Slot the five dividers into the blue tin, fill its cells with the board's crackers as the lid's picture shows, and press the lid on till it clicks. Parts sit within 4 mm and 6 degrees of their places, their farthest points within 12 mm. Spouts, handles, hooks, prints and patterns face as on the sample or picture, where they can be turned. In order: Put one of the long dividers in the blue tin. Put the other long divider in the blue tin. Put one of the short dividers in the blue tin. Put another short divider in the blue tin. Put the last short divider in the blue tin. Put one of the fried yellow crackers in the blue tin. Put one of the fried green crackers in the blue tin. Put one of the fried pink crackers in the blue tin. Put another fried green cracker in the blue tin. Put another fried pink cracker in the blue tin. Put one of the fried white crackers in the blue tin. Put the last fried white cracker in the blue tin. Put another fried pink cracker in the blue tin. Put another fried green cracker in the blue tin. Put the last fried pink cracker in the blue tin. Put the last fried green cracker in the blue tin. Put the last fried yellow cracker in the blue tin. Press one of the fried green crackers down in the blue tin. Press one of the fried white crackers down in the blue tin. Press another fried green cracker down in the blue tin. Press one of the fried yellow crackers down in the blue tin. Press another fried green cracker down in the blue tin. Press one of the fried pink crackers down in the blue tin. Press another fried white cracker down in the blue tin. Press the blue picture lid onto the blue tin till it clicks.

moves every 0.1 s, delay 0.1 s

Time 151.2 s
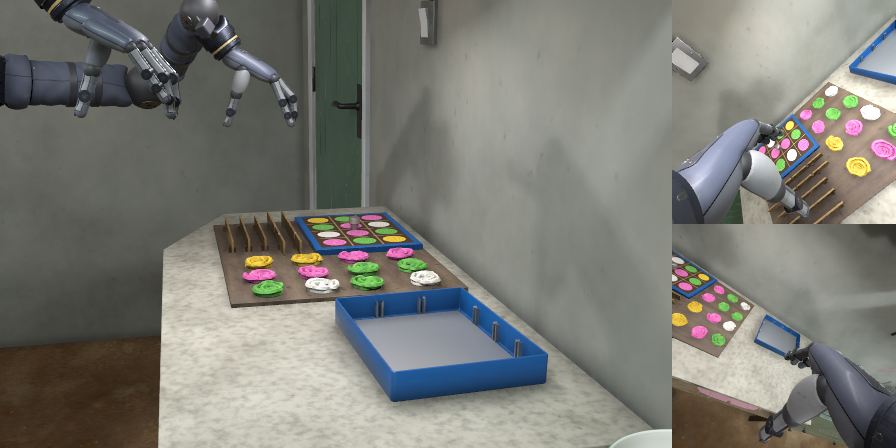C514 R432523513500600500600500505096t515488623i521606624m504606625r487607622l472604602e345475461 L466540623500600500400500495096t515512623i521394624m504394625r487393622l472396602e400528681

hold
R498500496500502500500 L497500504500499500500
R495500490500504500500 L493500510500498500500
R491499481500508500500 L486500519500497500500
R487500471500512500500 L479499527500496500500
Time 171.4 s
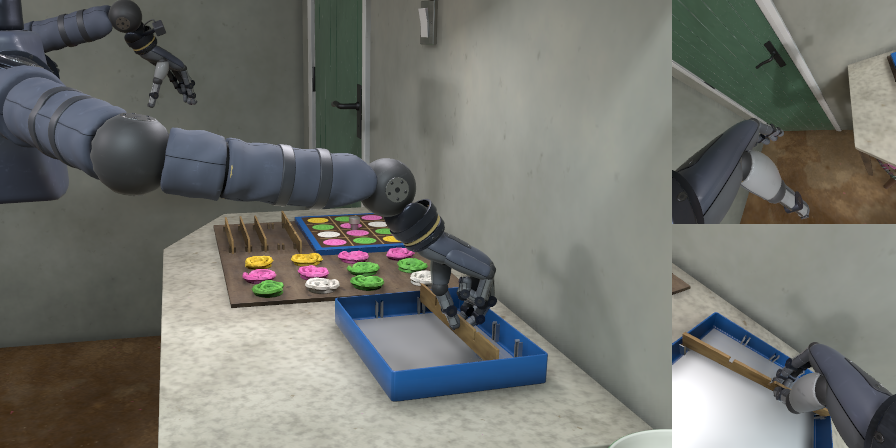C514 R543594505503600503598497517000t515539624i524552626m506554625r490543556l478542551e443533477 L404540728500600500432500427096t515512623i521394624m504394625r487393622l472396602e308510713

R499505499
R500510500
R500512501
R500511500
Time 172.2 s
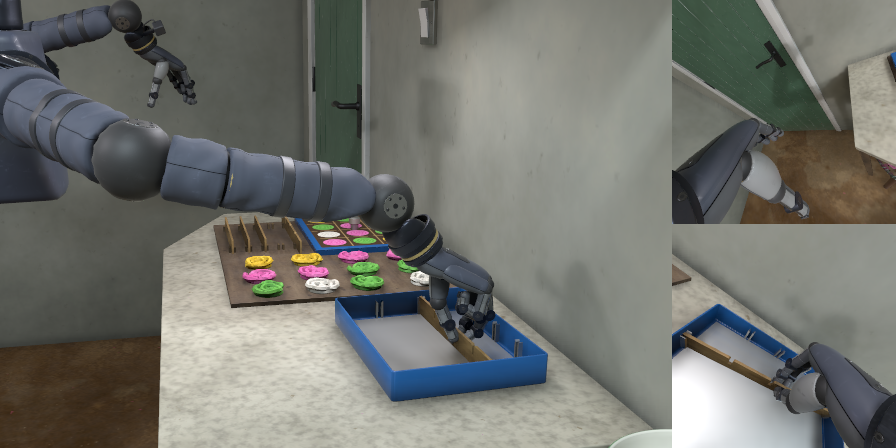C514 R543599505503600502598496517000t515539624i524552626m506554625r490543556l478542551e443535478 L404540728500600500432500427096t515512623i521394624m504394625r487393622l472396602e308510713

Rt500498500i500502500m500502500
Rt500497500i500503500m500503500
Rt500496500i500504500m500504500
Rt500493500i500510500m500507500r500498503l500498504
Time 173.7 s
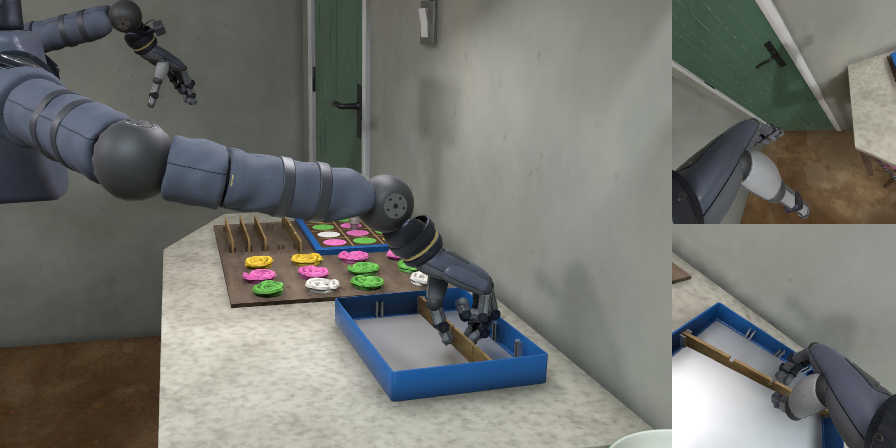C514 R543599505503600502598497517018t515530624i523563626m506563625r490541565l478540559e443534478 L404540728500600500432500427096t515512623i521394624m504394625r487393622l472396602e308510713

R498472505
R494465513
R488466526e496486494
R482472538e498488496
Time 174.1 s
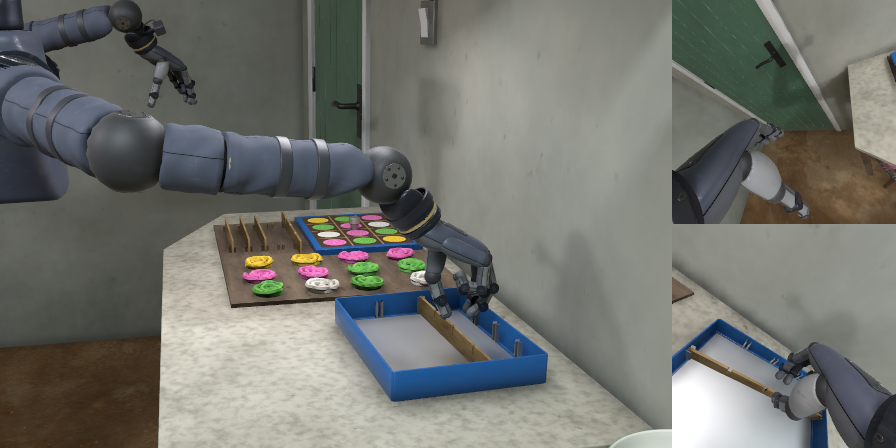C514 R541587509504600502598496517018t515530624i523563626m506563625r490540566l479539560e441530475 L404540728500600500432500427096t515512623i521394624m504394625r487393622l472396602e308510713

R479482546e500492499
R477491549500500501500
R477496550
R477499551
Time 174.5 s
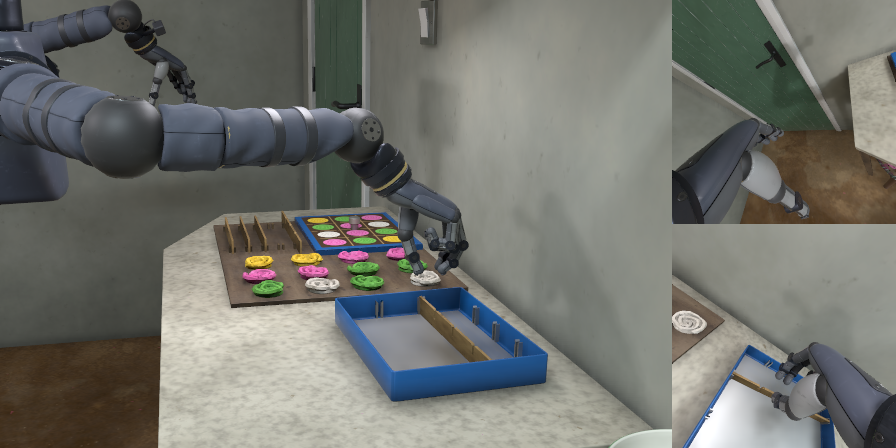C514 R532580529503600502598497517018t515530624i523563626m506563625r490540566l479539560e442528476 L404540728500600500432500427096t515512623i521394624m504394625r487393622l472396602e308510713

R477500551500499501500
R477500551
R477500551
R477500550e518502522
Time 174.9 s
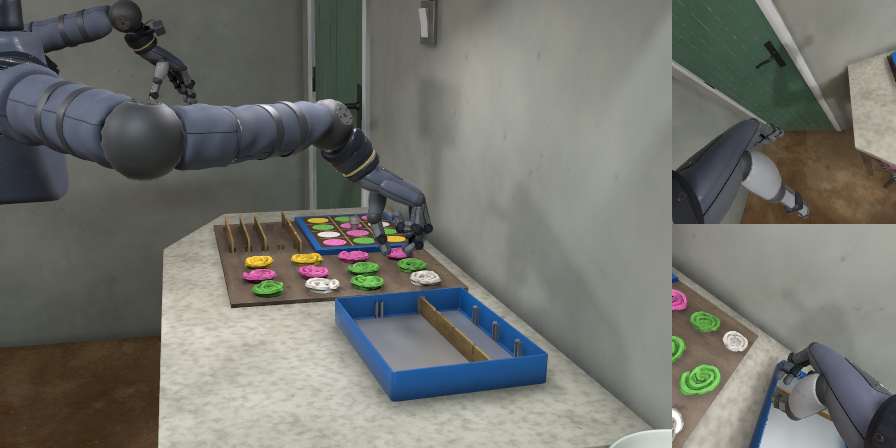C514 R522580551503600502598497518018t515530624i523563626m506563625r490540566l479539560e448530482 L404540728500600500432500427096t515512623i521394624m504394625r487393622l472396602e308510713

R477500550e519502525
R477499550e520502529
R477500551
R477500551500500501500
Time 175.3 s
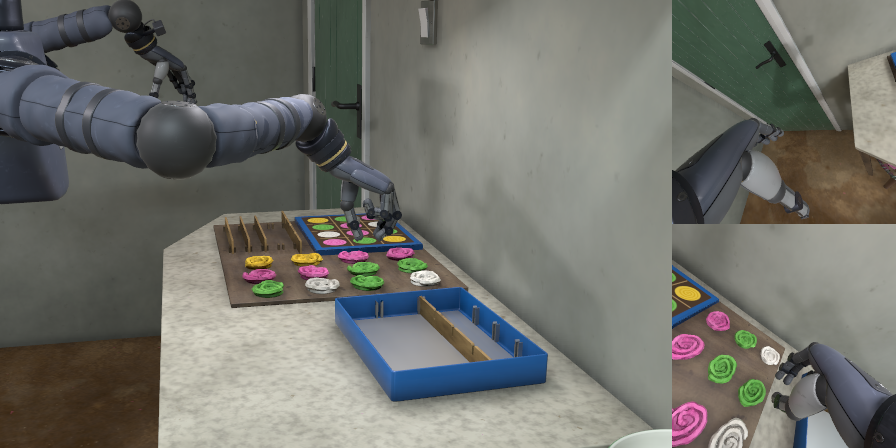C514 R512579573502600502598497518018t515530624i523563626m506563625r490540566l479539560e456531494 L404540728500600500432500427096t515512623i521394624m504394625r487393622l472396602e308510713

R476501550
R476500550e517504540
R477500550499499500500e516501544
R477499550e514500547
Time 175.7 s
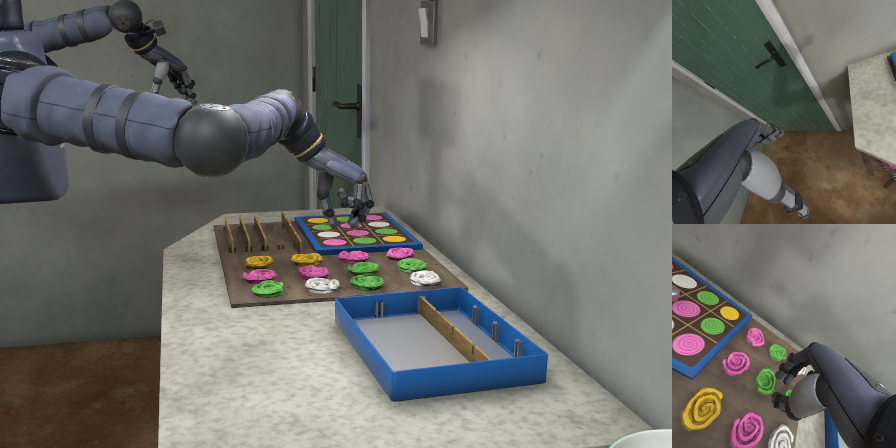C514 R502580595501600501598498518018t515530624i523563626m506563625r490540566l479539560e464533512 L404540728500600500432500427096t515512623i521394624m504394625r487393622l472396602e308510713

R477499551500500501500e511501548
R477500550
R477501550
R477502550500499500500
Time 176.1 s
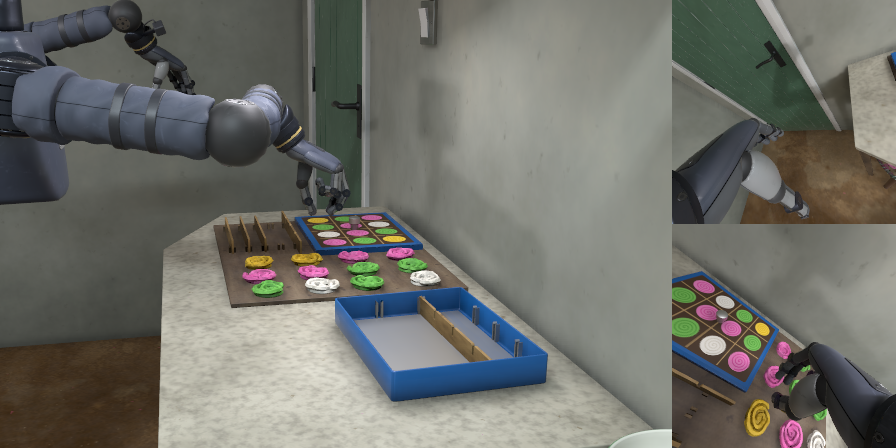C514 R492580617501600501598499518018t515530624i523563626m506563625r490540566l479539560e467534533 L404540728500600500432500427096t515512623i521394624m504394625r487393622l472396602e308510713

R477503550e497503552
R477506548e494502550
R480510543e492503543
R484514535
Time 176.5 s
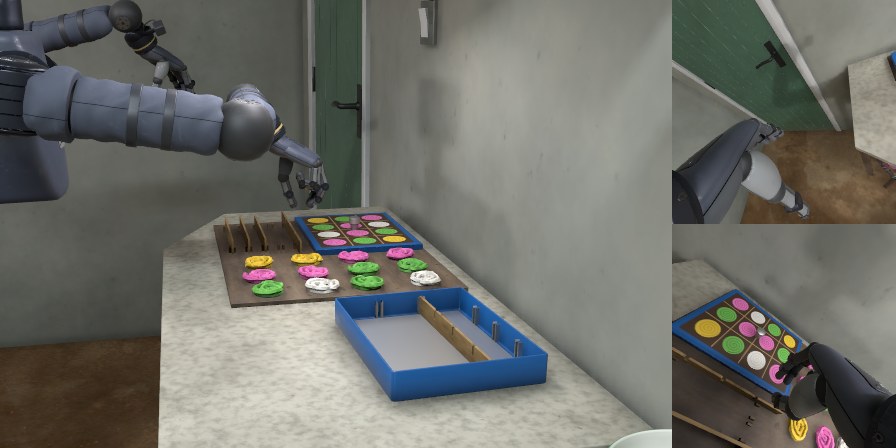C514 R482582638501600500598499519018t515530624i523563626m506563625r490540566l479539560e465535554 L404540728500600500432500427096t515512623i521394624m504394625r487393622l472396602e308510713

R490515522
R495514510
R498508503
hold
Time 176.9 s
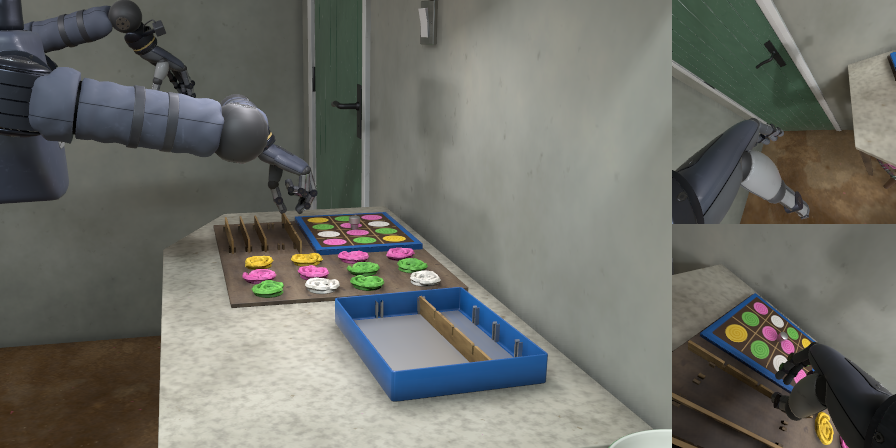C514 R478588646501600500598499519018t515530624i523563626m506563625r490540566l479539560e463538561 L404540728500600500432500427096t515512623i521394624m504394625r487393622l472396602e308510713

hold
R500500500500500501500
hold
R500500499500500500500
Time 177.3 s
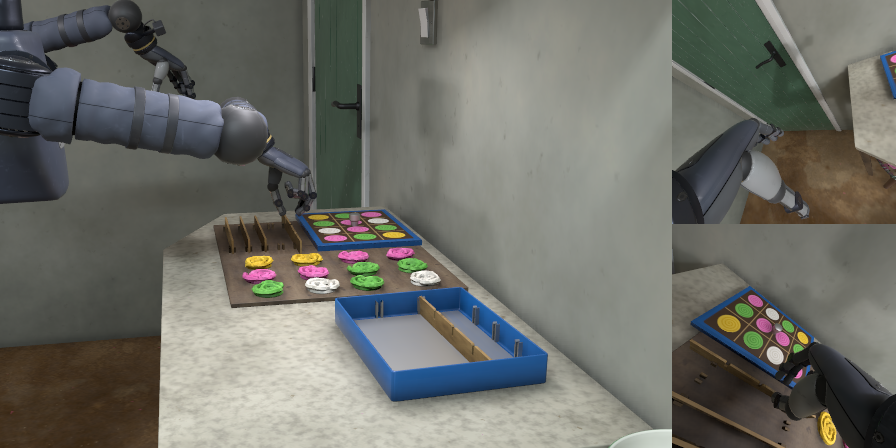C514 R478588647500600500598500519018t515530624i523563626m506563625r490540566l479539560e463539561 L404540728500600500432500427096t515512623i521394624m504394625r487393622l472396602e308510713

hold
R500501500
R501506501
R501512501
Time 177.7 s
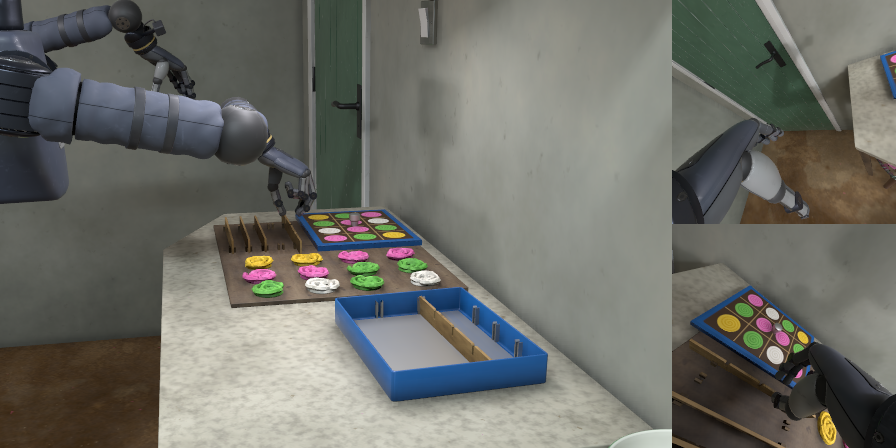C514 R478588647500600501598500519018t515530624i523563626m506563625r490540566l479539560e463539561 L404540728500600500432500427096t515512623i521394624m504394625r487393622l472396602e308510713

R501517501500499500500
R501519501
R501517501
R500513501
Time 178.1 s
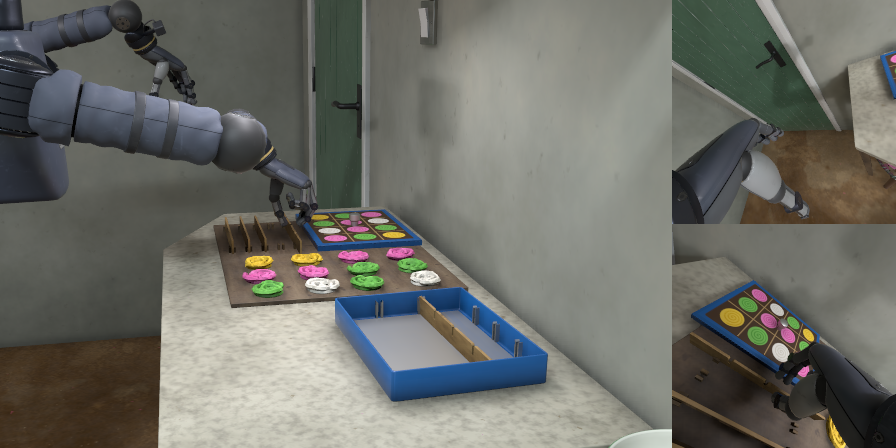C514 R479596647500600500598500520018t515530624i523563626m506563625r490540566l479539560e461543561 L404540728500600500432500427096t515512623i521394624m504394625r487393622l472396602e308510713

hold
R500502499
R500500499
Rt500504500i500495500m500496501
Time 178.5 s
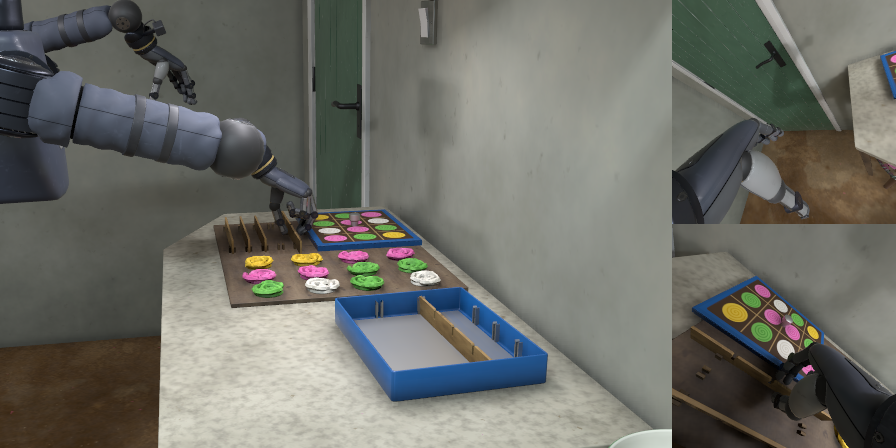C514 R479598647500600500598500520018t515530624i523563626m506563625r490540566l479539560e461544561 L404540728500600500432500427096t515512623i521394624m504394625r487393622l472396602e308510713

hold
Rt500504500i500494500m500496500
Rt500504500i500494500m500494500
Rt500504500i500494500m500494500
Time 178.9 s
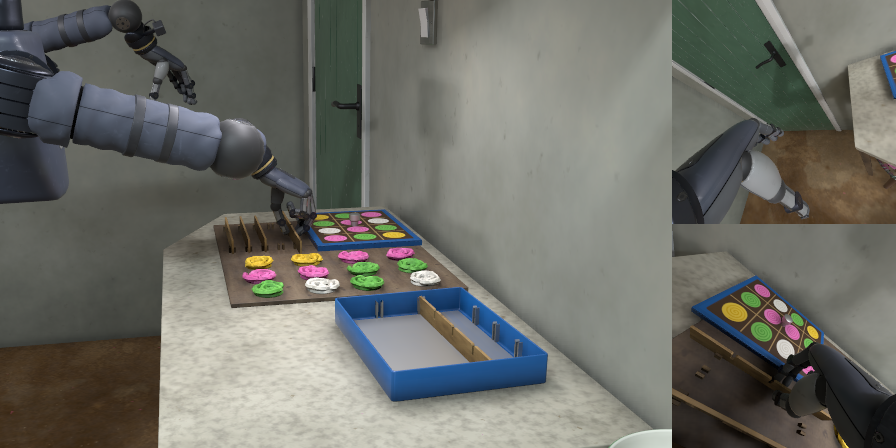C514 R479598647500600500598500520009t515534624i523558626m506559625r490540566l479539560e461544561 L404540728500600500432500427096t515512623i521394624m504394625r487393622l472396602e308510713

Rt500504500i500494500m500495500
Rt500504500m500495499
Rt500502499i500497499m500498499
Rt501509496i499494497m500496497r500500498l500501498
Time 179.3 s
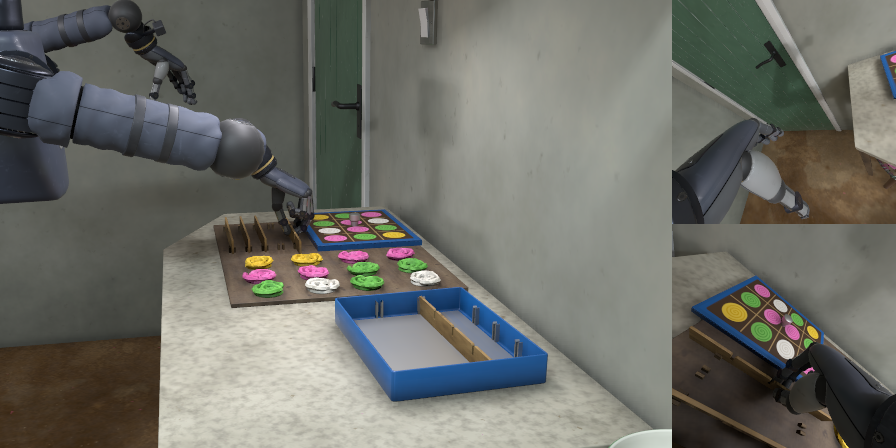C514 R479598647500600501598500520001t515537625i524553626m506553626r490540566l479539560e461544561 L404540728500600500432500427096t515512623i521394624m504394625r487393622l472396602e308510713

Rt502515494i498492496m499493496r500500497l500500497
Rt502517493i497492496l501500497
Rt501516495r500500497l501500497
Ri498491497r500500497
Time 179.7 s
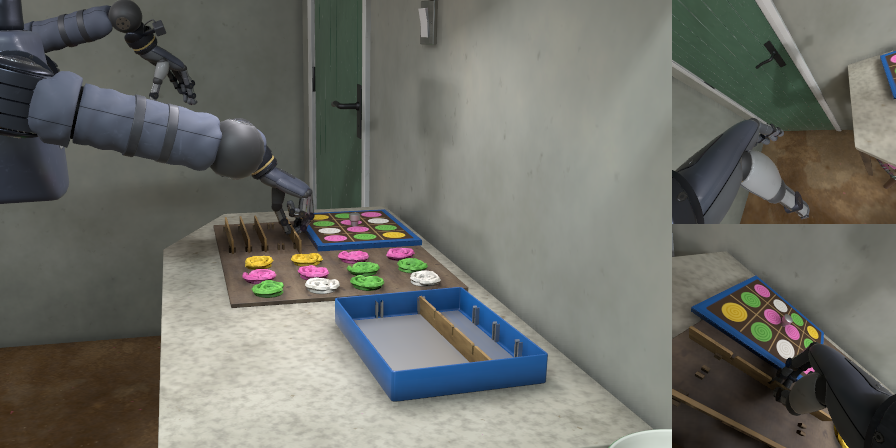C514 R479598647500600500598500520000t515539623i523553625m506553625r490540563l479539557e461544561 L404540728500600500432500427096t515512623i521394624m504394625r487393622l472396602e308510713

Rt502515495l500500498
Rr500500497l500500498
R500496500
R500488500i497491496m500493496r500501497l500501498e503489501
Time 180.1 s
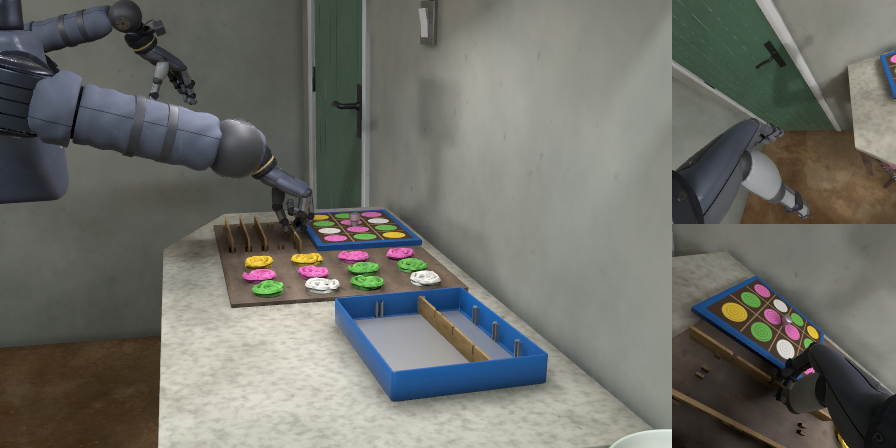C514 R479598647500600500598500520000t515539624i524553626m506553625r490540560l479539554e461544561 L404540728500600500432500427096t515512623i521394624m504394625r487393622l472396602e308510713

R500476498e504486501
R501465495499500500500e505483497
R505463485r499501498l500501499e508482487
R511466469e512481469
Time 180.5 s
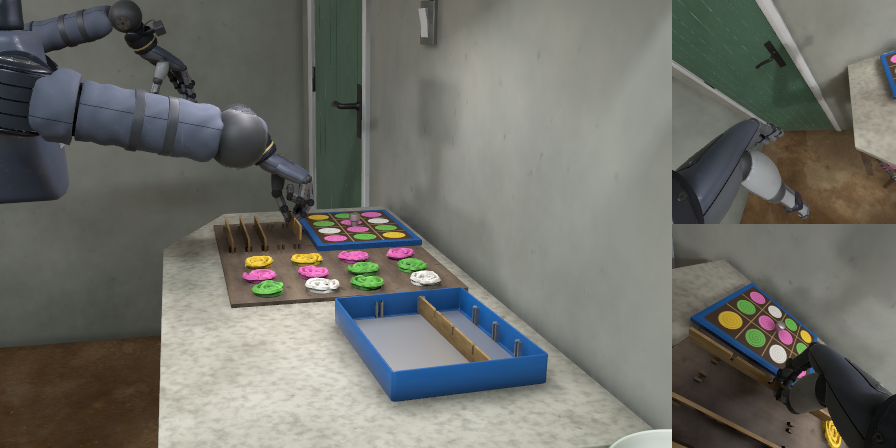C514 R479587646500600500598500520000t515539624i524553626m506553625r490541558l479540552e464537558 L404540728500600500432500427096t515512623i521394624m504394625r487393622l472396602e308510713

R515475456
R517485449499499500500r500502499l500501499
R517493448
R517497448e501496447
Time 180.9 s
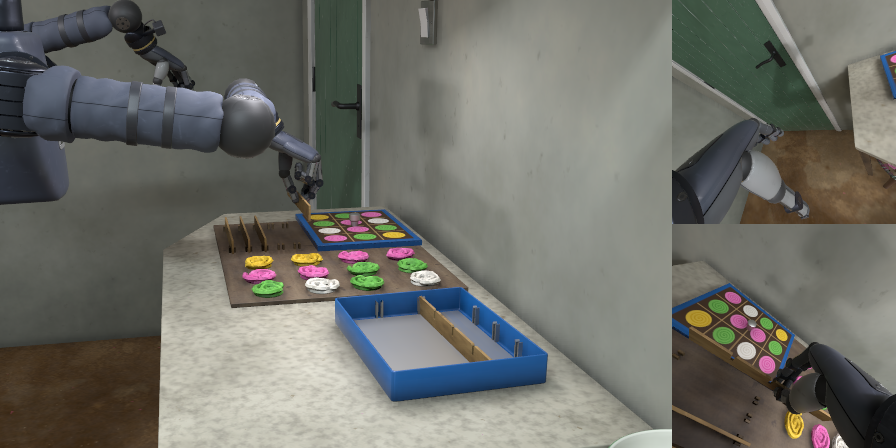C514 R486577627501600499598499520000t515539624i524553626m506553625r490542556l478542551e467533538 L404540728500600500432500427096t515512623i521394624m504394625r487393622l472396602e308510713

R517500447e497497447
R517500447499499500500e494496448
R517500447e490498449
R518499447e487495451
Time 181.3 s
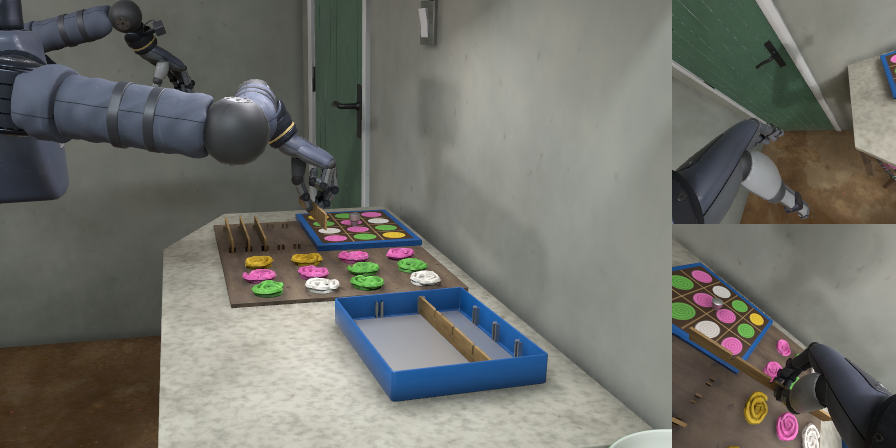C514 R493577604501600498598499521000t515539624i524553626m506553625r490543556l478542551e465532515 L404540728500600500432500427096t515512623i521394624m504394625r487393622l472396602e308510713

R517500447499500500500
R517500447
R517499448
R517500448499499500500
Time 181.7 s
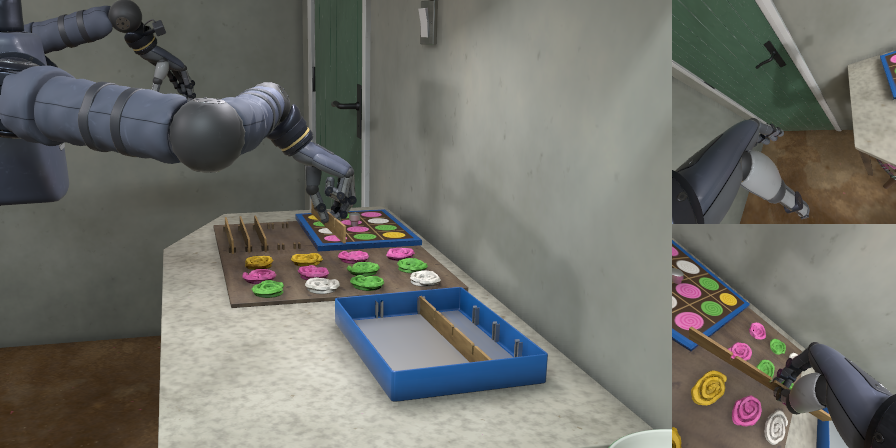C514 R500577581501600498598499522000t515539624i524553626m506553625r490543556l478542551e457530494 L404540728500600500432500427096t515512623i521394624m504394625r487393622l472396602e308511713

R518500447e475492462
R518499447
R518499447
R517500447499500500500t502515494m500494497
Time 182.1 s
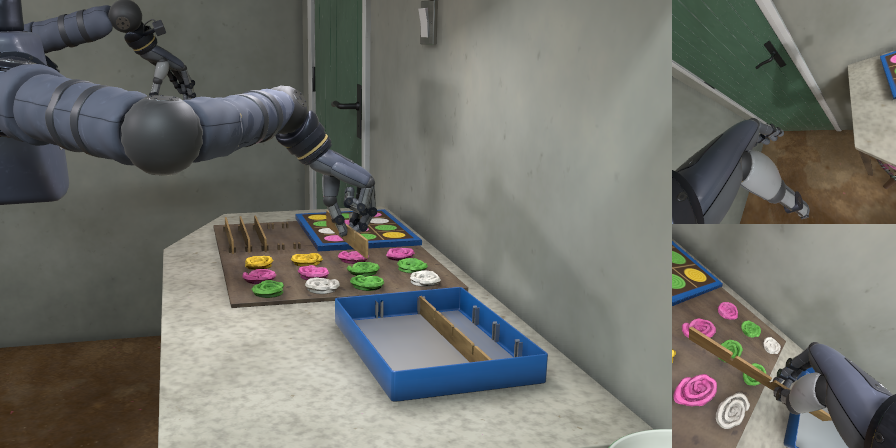C514 R509577555501600497597500523000t515539624i524553626m506553625r490543556l478542551e445528479 L404540728500600500432500427096t515512623i521394624m504394625r487393622l472396602e308511713

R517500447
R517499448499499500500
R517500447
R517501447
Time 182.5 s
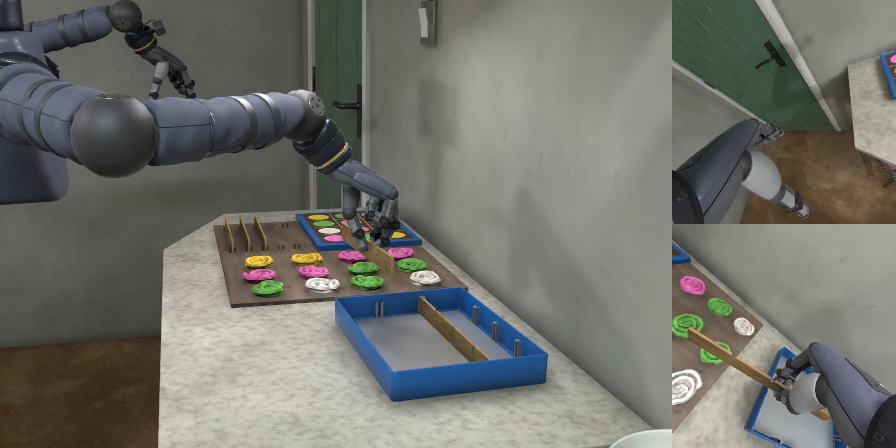C514 R515577535501600496597500524000t515539624i524553626m507553625r490543556l478542551e435526470 L404540728500600500432500427096t515512623i521394624m504394625r487393622l472396602e308511713

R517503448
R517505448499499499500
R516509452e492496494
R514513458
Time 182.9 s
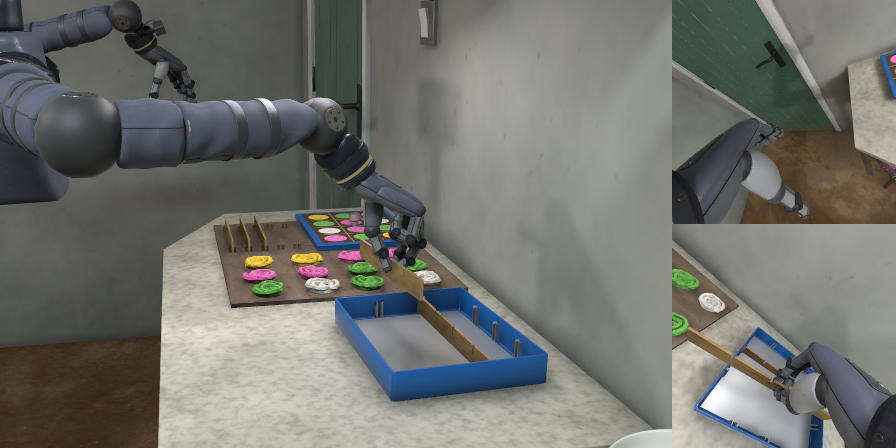C514 R523578512502600495597500524000t515539624i524553626m507553625r490543556l478542551e430525466 L404540728500600500432500427096t515512623i521394624m504394625r487393622l472396602e308510713

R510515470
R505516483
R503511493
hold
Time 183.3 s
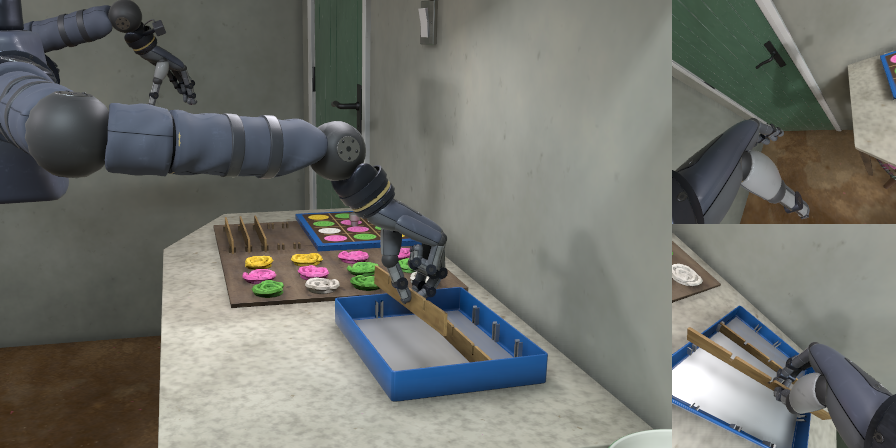C514 R527585501502600495597500524000t515539624i524553626m507553625r490543556l478542551e429526466 L404540728500600500432500427096t515512623i521394624m504394625r487393622l472396602e308510713

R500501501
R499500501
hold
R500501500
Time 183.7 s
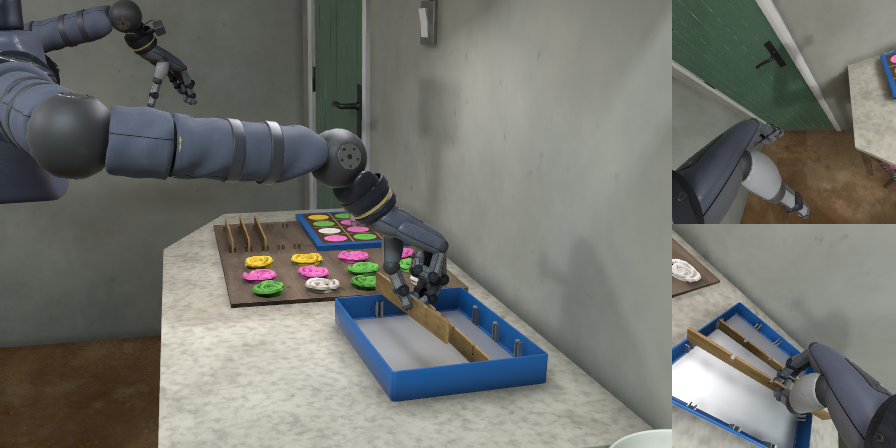C514 R527586501502600495597499524000t515539624i524553626m507553625r490543556l478542551e429526466 L404540728500600500432500427096t515512623i521394624m504394625r487393622l472396602e308510713

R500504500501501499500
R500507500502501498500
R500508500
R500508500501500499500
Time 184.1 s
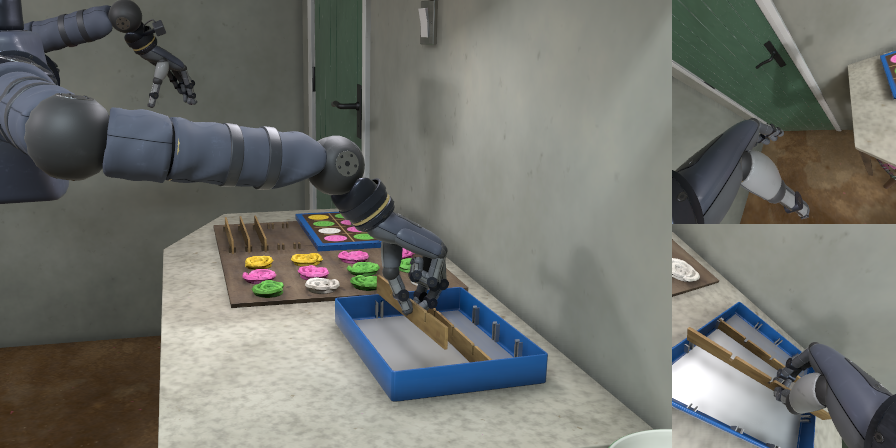C514 R527588501504600496597497523000t515539624i524553626m507553625r490543556l478542551e429526466 L404540728500600500432500427096t515512623i521394624m504394625r487393622l472396602e308510713

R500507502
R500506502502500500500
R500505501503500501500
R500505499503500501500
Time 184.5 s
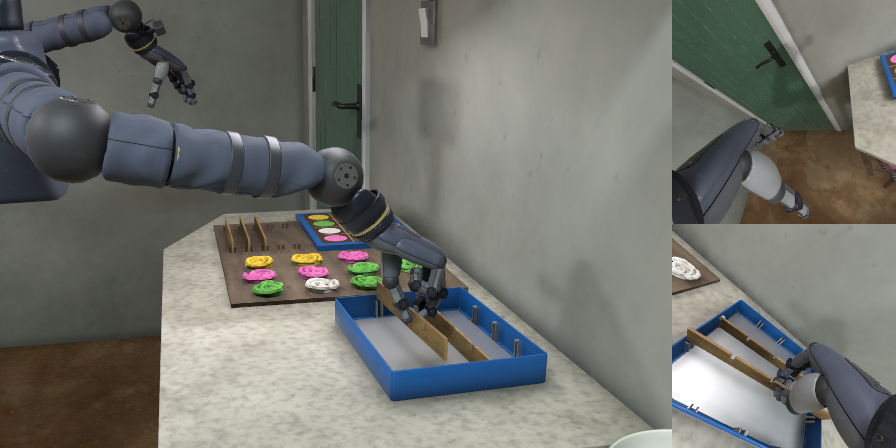C514 R527591501503600499597497523000t515539624i523552626m507553625r490543556l478542551e429527466 L404540728500600500432500427096t515512623i521394624m504394625r487393622l472396602e308510713

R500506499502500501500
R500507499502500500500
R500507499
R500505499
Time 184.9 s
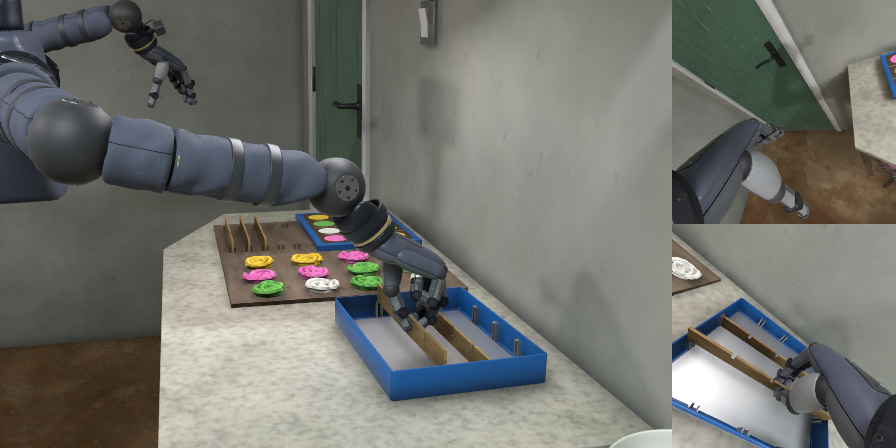C514 R527594501503600502597497523000t515539624i524553626m507553625r490543556l478542551e429528466 L404540728500600500432500427096t515512623i521394624m504394625r487393622l472396602e308510713

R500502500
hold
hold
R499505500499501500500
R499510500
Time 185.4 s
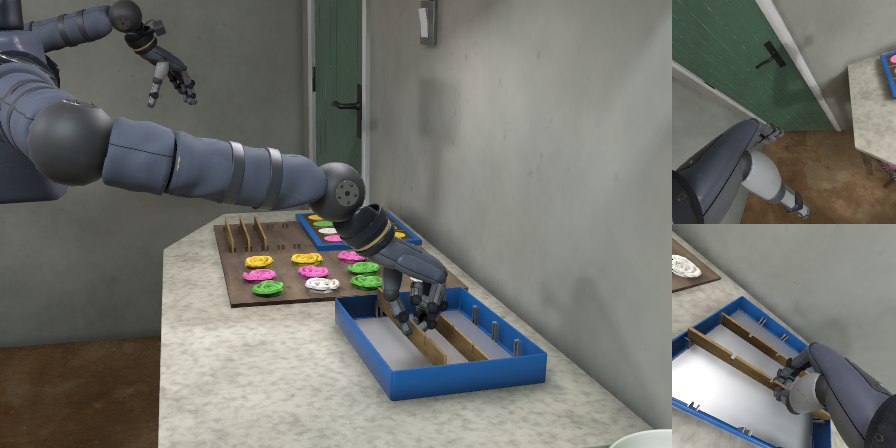C514 R527595501503600502597496523000t515539624i524553626m507553625r490543556l478542551e429528466 L404540728500600500432500427096t515512623i521394624m504394625r487393622l472396602e308510713

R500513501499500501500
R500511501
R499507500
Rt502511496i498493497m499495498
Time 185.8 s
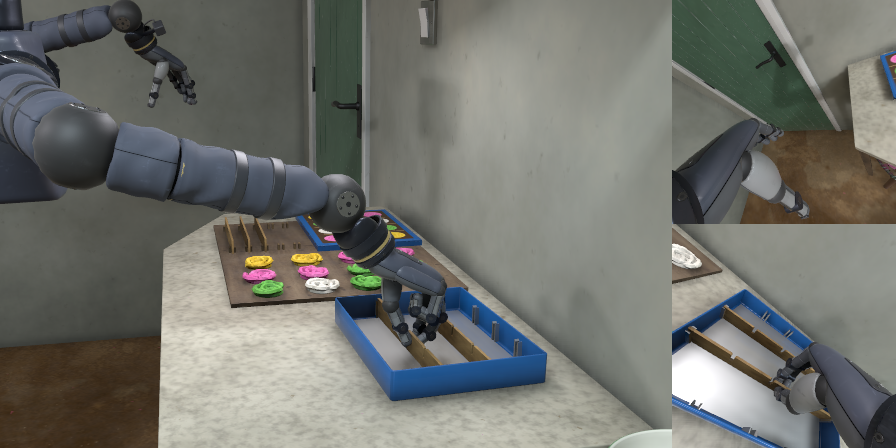C514 R527599501502600501597498523000t515539624i523552626m507553625r490543556l478542551e430529467 L404540728500600500432500427096t515512623i521394624m504394625r487393622l472396602e308510713

Rt501504499i500498499m500498499
Rt500499500i500501500m500501500
R500501500t500498500i500502500m500502500
Rt500497500i500503500m500503500
Rt500496500i500504500m500504500
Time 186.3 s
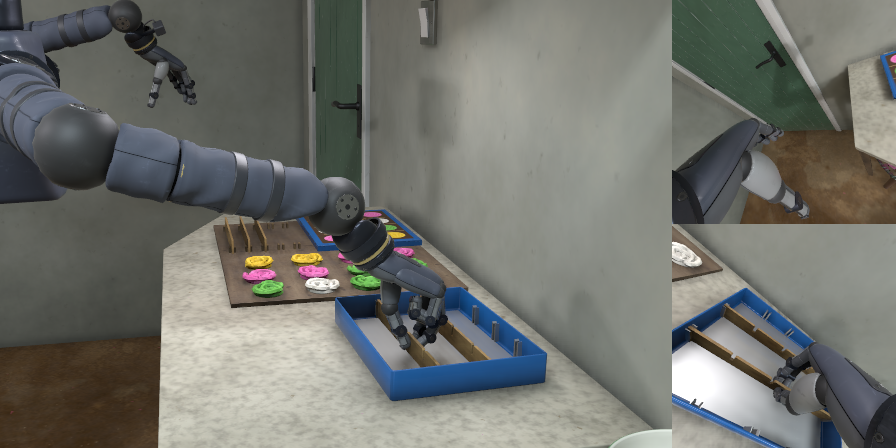C514 R527600501502600501597498523003t515537624i524555626m507555625r490543556l478542551e430529467 L404540728500600500432500427096t515512623i521394624m504394625r487393622l472396602e308510713

R500500500t500493500i500509500m500508500r500498504l500498504
Rt500495500i500507500r500499504l500499503
Rr500498507l501498506
Rl500500503
